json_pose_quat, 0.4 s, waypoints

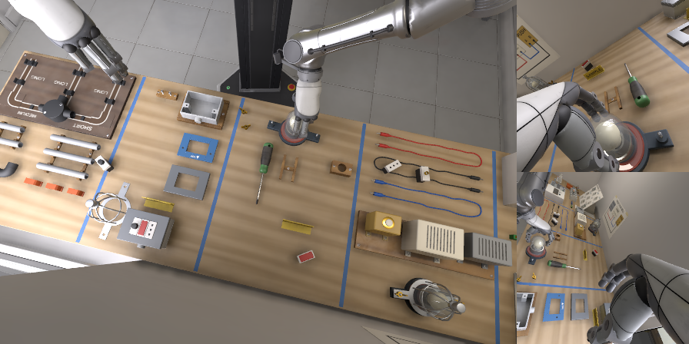R 513 -335 1240, 0 0 -100, 71 71 0, 68, tips 12 9 134, 26 92 135, 7 93 136, -11 44 71. L 493 87 937, 0 0 -100, -100 -2 0, 66, tips 11 -6 134, 27 -88 136, 7 -88 135, -11 -46 60. Base. Camera 865 -52 1675, -27 2 -96, 2 100 2
{"right": {"position": [0.513, -0.335, 1.240], "rotation": [0.001, 0.383, 0.924, 0.000], "gripper": 0.068, "thumb": [0.012, 0.009, 0.134], "index": [0.026, 0.092, 0.135], "middle": [0.007, 0.093, 0.136], "ring": [-0.011, 0.044, 0.071]}, "left": {"position": [0.493, 0.087, 0.937], "rotation": [0.001, 0.715, -0.699, -0.002], "gripper": 0.066, "thumb": [0.011, -0.006, 0.134], "index": [0.027, -0.088, 0.136], "middle": [0.007, -0.088, 0.135], "ring": [-0.011, -0.046, 0.060]}, "base": [0.000, 0.000, 0.000]}

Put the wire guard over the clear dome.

{"right": {"rotation": [0.001, 0.383, 0.924, -0.001], "thumb": [0.012, 0.008, 0.134], "index": [0.026, 0.093, 0.135], "ring": [-0.011, 0.043, 0.071]}, "left": {"position": [0.493, 0.087, 0.936], "rotation": [0.002, 0.715, -0.699, -0.002], "gripper": 0.087, "thumb": [0.010, 0.004, 0.134], "index": [0.026, -0.102, 0.136], "middle": [0.007, -0.102, 0.135], "ring": [-0.011, -0.045, 0.066]}}
